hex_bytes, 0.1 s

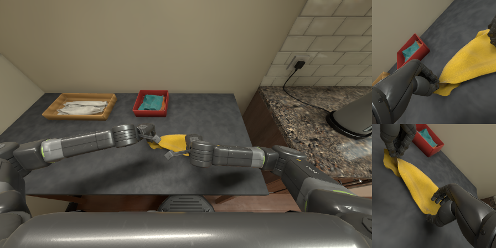R 19 556 264, 0 100 1, -14 -1 99, 39, tips 15 20 124, 21 74 125, 4 74 125, -13 74 122, -28 76 109. L -171 553 322, 0 100 0, -17 0 -99, 0, tips 14 -39 124, 21 -50 126, 2 -49 126, -13 -47 122, -28 -49 109. Base. Head 0 53. Camera 594, 0 80 60, 100 0 0

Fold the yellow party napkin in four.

800800800800800800963800800800800800800800800800800800800800800800800800800800800800FF7800800800800800800800800800800800800800800800800800800800800
